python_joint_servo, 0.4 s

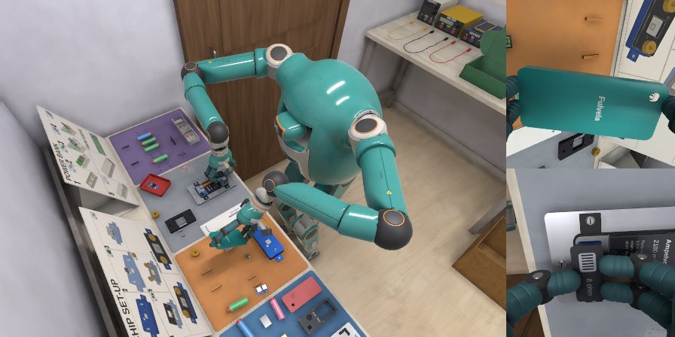R joints 88 47 -76 114 82 -84 83, 398 -75 30, 2 0 -100, 100 5 2, 15, tips 0 -17 129, 12 14 130, -12 15 130. L joints 86 77 -72 127 -125 69 83, 516 217 129, 61 -4 -79, 79 8 61, 120, tips 0 70 145, 12 -66 147, -12 -68 147. Torso joints 465. Base. Camera 691 628 1008, -33 -54 -78, -85 53 0
right.servo_j([1.544, 0.826, -1.326, 1.986, 1.435, -1.469, 1.442])
right.gripper.move(0.015)
right.move_thumb(0.000, -0.017, 0.129)
right.move_index(0.012, 0.014, 0.130)
right.move_middle(-0.012, 0.015, 0.130)
left.servo_j([1.506, 1.348, -1.264, 2.225, -2.187, 1.205, 1.456])
left.gripper.move(0.120)
left.move_thumb(0.000, 0.070, 0.145)
left.move_index(0.012, -0.066, 0.147)
left.move_middle(-0.012, -0.068, 0.147)
torso.move(0.465)
base.move(0.000, 0.000, 0.000)

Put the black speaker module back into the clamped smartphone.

right.servo_j([1.523, 0.817, -1.326, 1.944, 1.450, -1.457, 1.427])
right.gripper.move(0.000)
right.move_thumb(0.000, -0.014, 0.128)
right.move_index(0.012, 0.013, 0.129)
right.move_middle(-0.012, 0.013, 0.129)
left.gripper.move(0.104)
left.move_thumb(0.000, 0.057, 0.148)
left.move_index(0.012, -0.055, 0.149)
left.move_middle(-0.012, -0.059, 0.149)
